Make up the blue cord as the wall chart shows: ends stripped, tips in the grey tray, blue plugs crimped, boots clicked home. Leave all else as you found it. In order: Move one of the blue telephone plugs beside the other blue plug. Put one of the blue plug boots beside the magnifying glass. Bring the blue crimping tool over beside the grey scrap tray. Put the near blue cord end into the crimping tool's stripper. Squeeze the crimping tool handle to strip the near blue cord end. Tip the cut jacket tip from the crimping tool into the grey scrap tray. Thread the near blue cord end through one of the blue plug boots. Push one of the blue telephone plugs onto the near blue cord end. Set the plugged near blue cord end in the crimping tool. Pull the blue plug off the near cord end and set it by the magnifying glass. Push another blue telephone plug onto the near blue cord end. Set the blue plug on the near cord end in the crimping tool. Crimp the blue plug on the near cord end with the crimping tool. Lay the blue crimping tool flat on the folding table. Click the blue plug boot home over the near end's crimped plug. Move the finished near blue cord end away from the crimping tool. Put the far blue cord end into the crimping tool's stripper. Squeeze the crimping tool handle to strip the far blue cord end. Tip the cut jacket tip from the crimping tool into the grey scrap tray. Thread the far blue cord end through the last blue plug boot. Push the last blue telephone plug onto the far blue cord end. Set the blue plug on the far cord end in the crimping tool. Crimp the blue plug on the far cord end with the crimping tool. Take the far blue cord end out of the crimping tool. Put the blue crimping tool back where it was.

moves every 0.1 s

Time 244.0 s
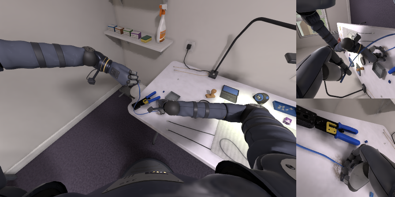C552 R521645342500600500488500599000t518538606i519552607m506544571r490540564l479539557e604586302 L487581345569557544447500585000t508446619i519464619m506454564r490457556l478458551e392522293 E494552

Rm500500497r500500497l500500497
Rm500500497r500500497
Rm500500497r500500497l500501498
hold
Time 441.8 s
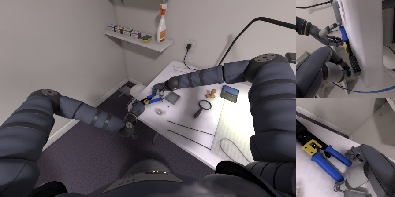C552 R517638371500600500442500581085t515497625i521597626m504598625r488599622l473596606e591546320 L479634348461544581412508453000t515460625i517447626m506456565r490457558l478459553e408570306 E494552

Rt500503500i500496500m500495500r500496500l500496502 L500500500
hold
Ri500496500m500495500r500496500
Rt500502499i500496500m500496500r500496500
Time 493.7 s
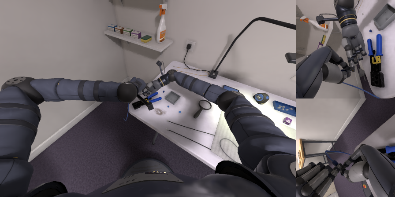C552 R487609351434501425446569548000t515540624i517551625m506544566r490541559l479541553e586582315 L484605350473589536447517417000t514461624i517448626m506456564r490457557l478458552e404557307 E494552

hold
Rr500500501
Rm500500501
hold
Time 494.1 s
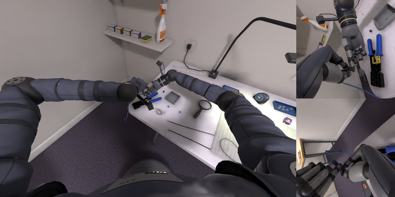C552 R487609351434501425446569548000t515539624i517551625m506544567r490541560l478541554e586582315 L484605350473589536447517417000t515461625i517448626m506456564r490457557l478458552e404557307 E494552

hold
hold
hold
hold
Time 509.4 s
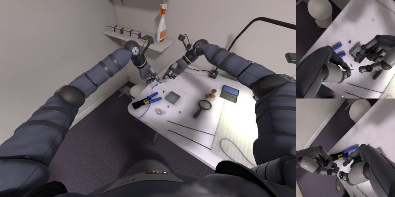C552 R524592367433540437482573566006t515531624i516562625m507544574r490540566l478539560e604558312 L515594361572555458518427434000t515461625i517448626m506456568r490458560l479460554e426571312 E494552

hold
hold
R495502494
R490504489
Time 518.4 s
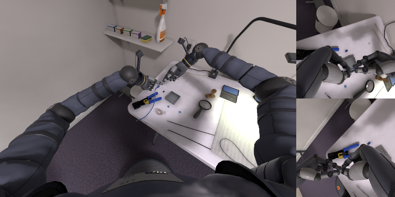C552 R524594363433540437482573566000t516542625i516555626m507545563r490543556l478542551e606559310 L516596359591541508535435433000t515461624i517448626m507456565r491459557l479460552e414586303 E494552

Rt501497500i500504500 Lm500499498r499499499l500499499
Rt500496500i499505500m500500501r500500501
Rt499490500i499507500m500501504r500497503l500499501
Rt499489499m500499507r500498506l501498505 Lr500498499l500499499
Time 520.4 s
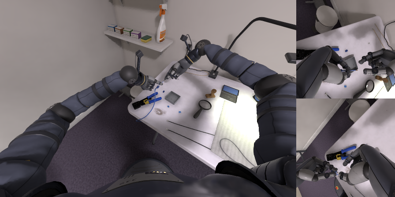C552 R528592368436542436479571567008t515530625i515563626m506543574r490540566l479539560e604558312 L516596359591541508535435433000t515461624i517449625m507455563r490457556l478458550e414586303 E494552

R509502506510485504500 L500499501499501502500t504491497
R509505502510485504500 L499499501497502503500
R507507499511485503500 L499498501496503504500
R505509496511485503500 L499498501496503504500
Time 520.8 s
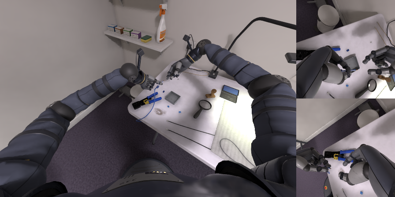C552 R532594369449549430459558570008t515530625i515563626m506543574r490540566l479539560e602560313 L516596359589544504536434434000t515461624i517449625m507455563r490457556l478458550e414583304 E494552

R503510495510484503500 L499498501496503504500
R503511494510484504500 L499499501496503504500
R502511494511485504500 L499498501496503504500
R502511494510485503500 L499499501496503504500
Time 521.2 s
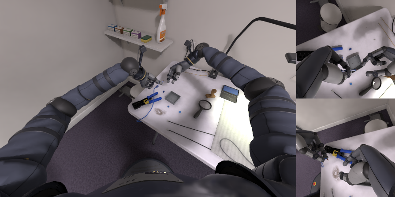C552 R534599366463558428440545567008t515530625i515563626m506543574r490540566l479539560e601563313 L516596359587550497537432437000t516461624i517449625m507455563r490457556l478458550e416580306 E494552

R501510493510485503500e499502500 L499498501497503504500
R500510493510485504500 L498499501496503504500
R500510493510485504500 L499498501496503504500
R500511493511485504500 L499498501496503504500
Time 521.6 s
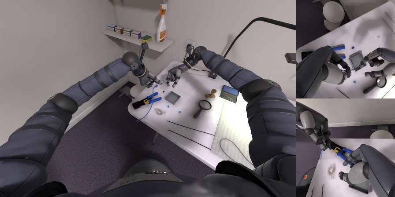C552 R535604364476567430424531557008t515530625i515563626m506543574r490540566l479539560e600565313 L515596359583554490538430439000t516461624i518449625m507455563r490457556l478458550e419577309 E494552

R500510492511485503500 L499499501496503504500
R500510492510485503500 L499498501496503504500
R500511493510485503500 L499498501496503504500
R499511493510485504500 L499499501496503504500
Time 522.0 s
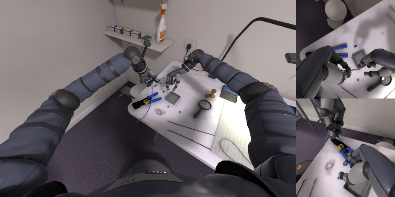C552 R535609361488577438411519542008t515530625i515563626m506543574r490540566l479539560e600568313 L514595359579558483540429442000t516461624i517449625m507455563r490457556l478458550e421573310 E494552

R499511492510485504500 L499499501497503504500
R500511492510485503500 L499499501497503504500
R500510493511485503500 L499499501496503505500
R499511493510484504500 L499498501496503504500
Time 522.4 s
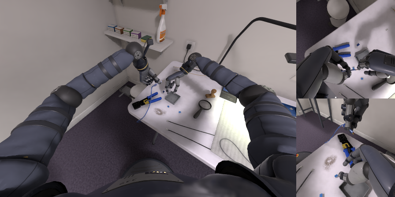C552 R536615358496586449403509522008t515530625i515563626m506543574r490540566l479539560e600571312 L514595360574562476542429444000t516461624i517449625m507455563r490457556l478458550e425570312 E494552

R499511493510484504500e501502499 L499498501496503504500
R499511493510485503500 L499499501496503504500e507490504
R499511493511485503500 L499499501497502503500
R499512492510485504500 L499499500498501502500
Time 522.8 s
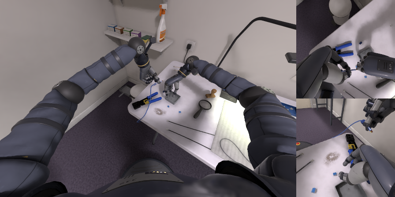C552 R535620355502593463400502499008t515530625i515563626m506543574r490540566l479539560e601572311 L513594360570565469543428446000t516461624i517449625m507455563r490457556l478458550e428566314 E494552

R499512493510485504500
R499512494510485503500
R499511494510485503500
R499512493510485504500
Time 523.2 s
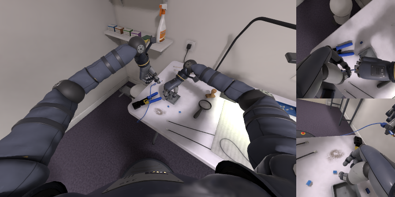C552 R535625353504598478403499476008t515530625i515563626m506543574r490540566l479539560e602574309 L513594360569565469544428446000t516461624i517449625m507455563r490457556l478458550e428566314 E494552

R499512494511485504500
R499512494511485504500
R499512494510485503500
R499512495509486503500
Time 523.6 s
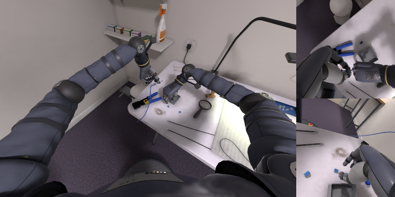C552 R534630351501600495411499455008t515530625i515563626m506543574r490540566l479539560e603577307 L513594360569565469544428446000t516461624i517449625m507455563r490457556l478458550e428566314 E494552

R499508497506491502500
hold
hold
hold
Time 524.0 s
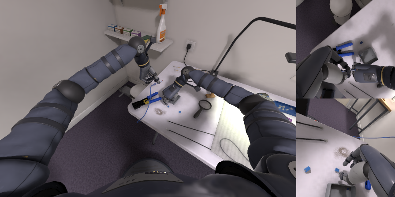C552 R534633351500600501415500448008t515530625i515563626m506543574r490540566l479539560e603578307 L513594360569565469544428446000t516461624i517449625m507455563r490457556l478458550e428566314 E494552

Rt500496500i499506501
Rt500483502i499520502
Rt499469501i499532500
Rt500465498i500532497
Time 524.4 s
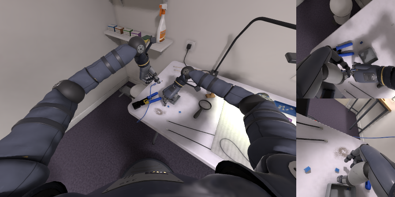C552 R534633351500600500415500448035t515513627i514584628m506543574r490540566l479539560e603578307 L513594360569565469544428446000t516461624i517449625m507455563r490457556l478458550e428566314 E494552

Rt501475496i501522496
hold
Rt500495499
hold
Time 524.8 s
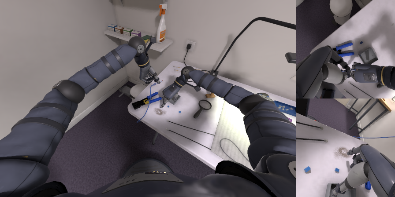C552 R534633351500600500415500448071t515488623i515606624m506543574r490540566l479539560e603578307 L513594360569565469544428446000t516461624i517449625m507455563r490457556l478458550e428566314 E494552

Rt500504501i500491502
R500502499500499500500t500513502i500483500
R499504499500498500500t500514501i500485497
R499507499t500511500i500488489
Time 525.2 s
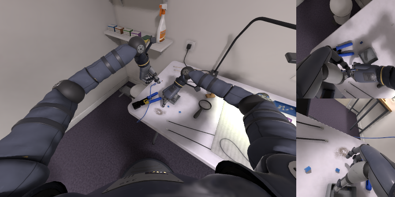C552 R534633351500600500415500447053t515497624i515589624m506543574r490540566l479539560e603578307 L513594360569565469544428446000t516461624i517449625m507455563r490457556l478458550e428566314 E494552

R500509499t500506500i501488484
R500512499t500494499i501489488e499501500
R500513500t500487498i501490494
R500513501t500490499i501491499 L500500500
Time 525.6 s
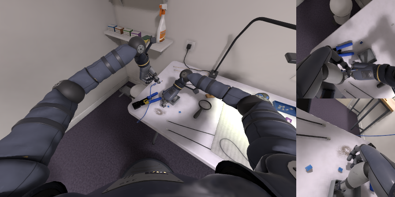C552 R534638350500600500416500446047t515496625i516574608m506543574r490540566l479539560e602579307 L513594360569565469544428446000t516461624i517449625m507455563r490457556l478458550e428566314 E494552

R500513500i501494499
R500511500i501494500
R502513500t499504501i500499499 Lt504490497
R503514500t499510502i500497498m500500498r500500498l500500498
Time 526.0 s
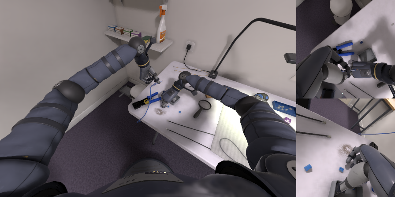C552 R534641351501600502416502446050t516490624i518567608m506543574r490540566l479539560e601581308 L513594360569565469543428446000t516461624i517449625m507455563r490457556l478458550e429566315 E494552

R503514501t499516503i500496497m500500497r500500497l500500497
Rt500518503i501495498m500500497r500500497
R503514500t499518503m501500497r500500497l501500497
Ri500497500m501500497r500500497
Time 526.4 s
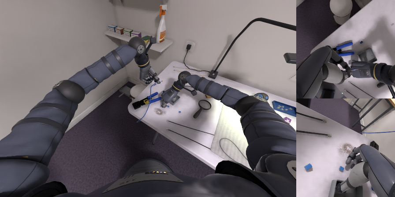C552 R534641352503600504415504447046t516491624i518562605m506543570r490540562l479539556e601580308 L513594360569565469543428446000t516461624i517449625m507455563r490457556l478458550e428566315 E494552

Rt499517503i500498500m500500497r500500497l501501498
Rt500518503m500500497r500500497l500500498
R502512500i500499500m500500497l500500498
R502508500i500499500m500500497r500501497l500500498
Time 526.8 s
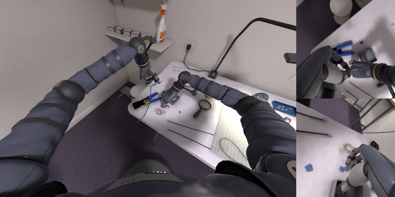C552 R534641352503600504415505447045t515492623i518560605m507543566r491540559l479539554e602580308 L513594360569565469543428446000t516461624i517449625m507455563r490457556l478458550e428566315 E494552

R502505499t500518503i500499500m500500497l500501498
R500504499t500517502i500499500m500501498
R499503498i500499500r499501499l500501499
R499503498t500516502i500499500m500501499l500501499
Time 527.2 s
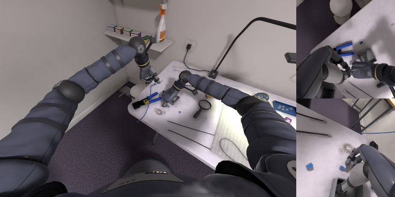C552 R534640351502600503415503447039t514497624i519559605m507544563r490541557l479541552e602580307 L513594360569565469544428446000t516461624i517449625m507455563r490457556l478458550e428566314 E494552

R500503499i500499500m500501499r499502499
R500504499t502512501
Rl500501500
Rt502510501
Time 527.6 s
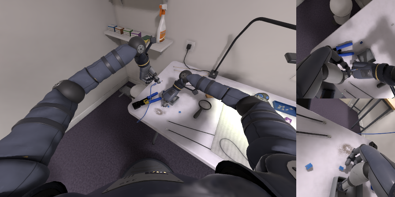C552 R534640351501600502416502447034t514502625i519558605m507545563r490543556l478542551e602580307 L513594360569565469544428446000t516461624i517449625m507455563r490457556l478458550e428566314 E494552

Rt502514500
hold
Rt502507500i500497501m500501499r500501499l500500499
R500503498i500496501m500500501r500501500l501500500
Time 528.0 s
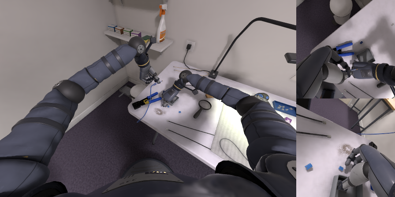C552 R534639351501600502416502446028t514508625i519557606m507545562r490543556l478542551e602580307 L513594360569565469544428446000t516461624i517449625m507455563r490457556l478458550e428566314 E494552

Rt502504500r500500501l501499501
R500502499t502504499i500498500r500499501
Rt502505499i500498500r500499501
Rt501504499m500500501
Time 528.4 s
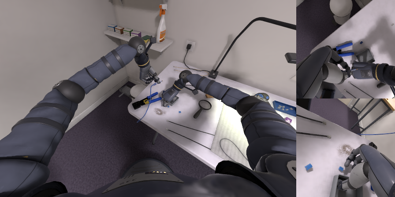C552 R534639351500600501416501446024t514510624i519554606m507545563r490543557l478541552e602580307 L513594360569565469544428446000t516461624i517449625m507455563r490457556l478458550e428566314 E494552

Rt501503499
Rt501503498
Rt501503497i500498500
hold
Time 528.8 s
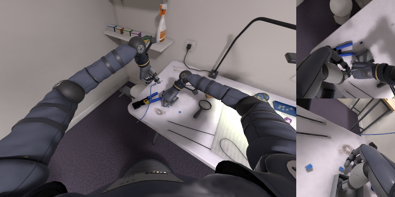C552 R534640350500600501416501446021t515513621i519553606m507545564r490542557l478541552e601580307 L513594360569565469544428446000t516461624i517449625m507455563r490457556l478458550e428566314 E494552

Rt500501497
Ri500498499
Rt500501498
Rt500496495i500500501m500499510r500498509l501498508
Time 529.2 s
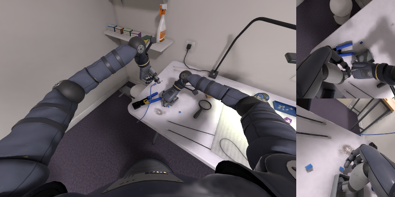C552 R534640350500600500416500446018t515514618i520550606m507545564r490542557l478541552e601580307 L513594360569565469544428446000t516461624i517449625m507455563r490457556l478458550e428566314 E494552

Rt500498493 L500500500
Rt500500492l500499506
Rt501504493
Rt501505495
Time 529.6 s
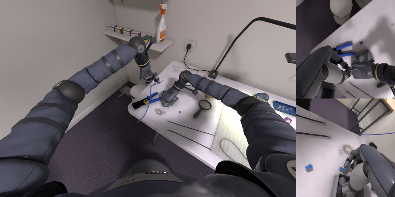C552 R534640350500600500416500446018t516514609i519551607m507544574r490540566l479539560e601580307 L513594360569565469544428446000t516461624i517449625m507455563r490457556l478458550e428566314 E494552

Lt502490497
Rt500503499
Rt501506499
hold
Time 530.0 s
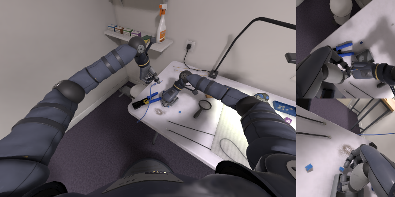C552 R534640350500600500416500446012t517520607i519551607m507544574r490540566l478539560e601580307 L513594360569565469544428446000t516461624i517449625m507455563r490457556l478458550e428566314 E494552

Rt501505500
Rt500505500
Rt500505500
Rt500505500
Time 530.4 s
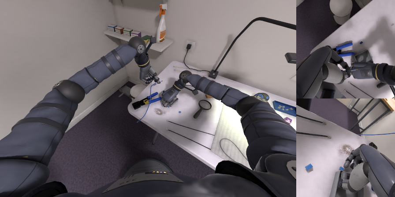C552 R534640350500600500416500446005t517527606i519551607m507544574r490540566l478539560e601580307 L513594360569565469544428446000t516461624i517449625m507455563r490457556l478458550e428566314 E494552

Rt500505500
Rt500505500
Rt500505500
Rt500505500
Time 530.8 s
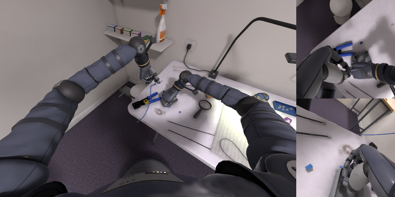C552 R534640350500600500416500446000t517533607i519551607m507544574r490540566l478539560e601580307 L513594360569565469544428446000t516461624i517449625m507455563r490457556l478458550e428566314 E494552

R500501500t500505500
R500502500t500505500
R500503500t500500499
Rt500502498i500497498m500500499r500500499l500500499
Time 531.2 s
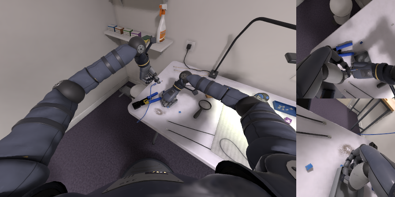C552 R534640351500600500416500446000t517537607i519552608m507544574r490540566l478539560e601581307 L513594360569565469544428446000t516461624i517449625m507455563r490457556l478458550e428566314 E494552

R500502500i501496498m500500497r500500497l501500497
R500502500t501503499i501496498
Rm500500497r500500497l501501497
Rm500500497r500500497
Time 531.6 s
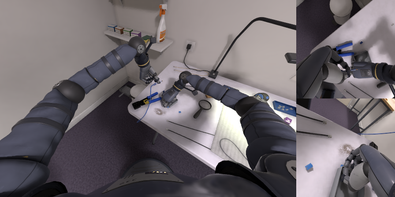C552 R534641351500600500416500446000t518537606i520551607m507544571r490540563l479540557e601581307 L513594360569565469544428446000t516461624i517449625m507455563r490457556l478458550e428566314 E494552

Rm500500497l500500498
Rm500500497r500500497l500500498
hold
R500499500m500500497r500501498l500501498
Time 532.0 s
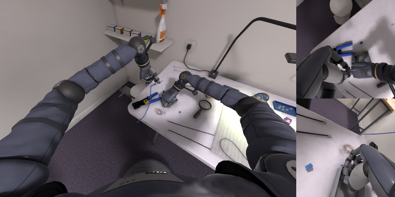C552 R534641351500600500416500446000t518537606i520551607m507544567r490540559l479540554e601581307 L513594360569565469544428446000t516461624i517449625m507455563r490457556l478458550e428566314 E494552

R500496500
R501493500
R500491499i500496498r500501499
R500490499
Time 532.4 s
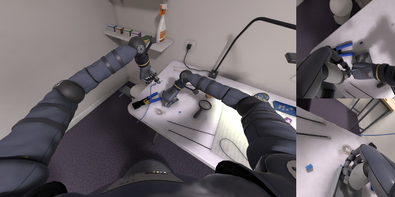C552 R534638350500600500416500446000t518537606i519551607m507544565r490541558l478541553e602580307 L513594360569565469544428446000t516461624i517449625m507455563r490457556l478458550e428566314 E494552

R500487500
R500486501
hold
R499498500
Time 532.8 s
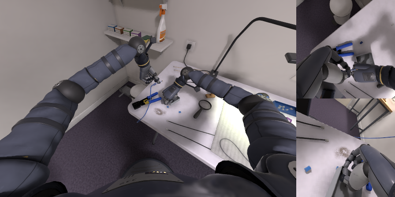C552 R534634350500600501416500446000t518537606i519550607m507544565r490542558l478541553e603578307 L513594360569565469544428446000t516461624i517449625m507455563r490457556l478458550e428566314 E494552

hold
hold
R505501503
R510503506
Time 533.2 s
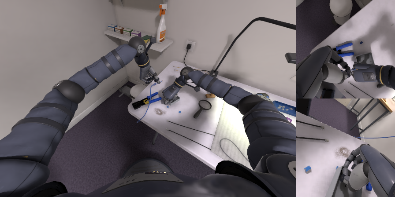C552 R535634351500600500416500446000t518537606i519550607m507544565r490542558l478541553e603578307 L513594360569565469544428446000t516461624i517449625m507455563r490457556l478458550e428566314 E494552

R513505507
R513507508
R513509508
R511511507
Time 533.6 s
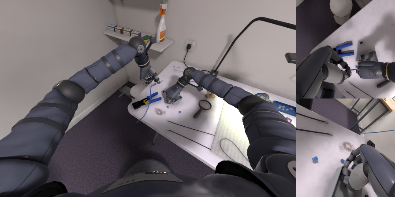C552 R540637354500600500416500446000t518537606i519550607m507544565r490542558l478541553e602579307 L513594360569565469544428446000t516461624i517449625m507455563r490457556l478458550e428566314 E494552

R506509504
R502507501
R500505500
R500504500
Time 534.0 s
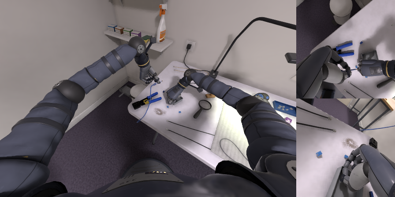C552 R542640355500600500416500446000t518537606i519550607m507544565r490542558l478541553e602580307 L513594360569565469544428446000t516461624i517449625m507455563r490457556l478458550e428566314 E494552

hold
hold
hold
Ri501497498
Rt500501500i500499500
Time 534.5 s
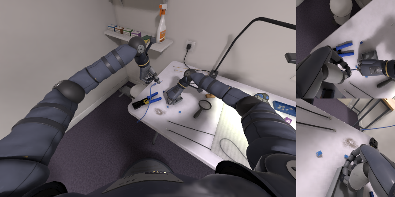C552 R542641356500600500416500446000t518537606i519550607m507544565r490542558l478541553e602580307 L513594360569565469544428446000t516461624i517449625m507455563r490457556l478458550e428566314 E494552

Rt500499500i500501500
Rt500498500i499502500
Rt500496500i499504500
Rt500495501i499504500
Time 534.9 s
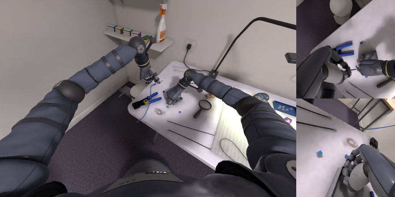C552 R542641356500600500416500446000t518535606i519553607m507544565r490542558l478541553e602580307 L513594360569565469544428446000t516461624i517449625m507455563r490457556l478458550e428566314 E494552

Rt500496500i499508500m500501503r500500502l500500502
Rt500501500m500500504
Rt500502500r500499506l500498505
Rm500500502
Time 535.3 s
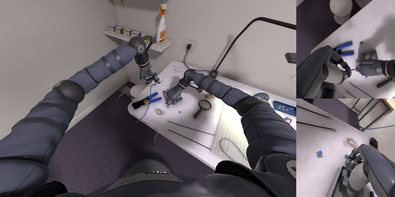C552 R542641356500600500416500446004t518533606i518560607m507544568r490541561l478540555e602580307 L513594360569565469544428446000t516461624i517449625m507455563r490457556l478458550e428566314 E494552

Rm500500502r500499505l501499504
Rr500500502
Rm499500502r500500502
R500499500m499500502
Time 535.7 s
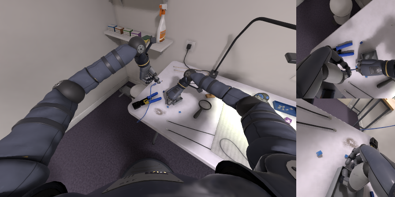C552 R542641356500600500416500446004t518533607i518561607m506544571r490541566l479539559e602580307 L513594360569565469544428446000t516461624i517449625m507455563r490457556l478458550e428566314 E494552

R500494500m500500502
R500489500m500500502
R500492500m500500502
Rm500500502
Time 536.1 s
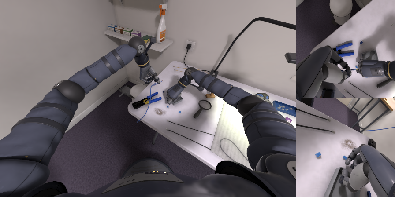C552 R542638356500600500416500446004t518533607i518561607m506544573r490541566l479539559e602579307 L513594360569565469544428446000t516461624i517449625m507455563r490457556l478458550e428566314 E494552

hold
hold
R497492498t500496500i500504500
R494485496
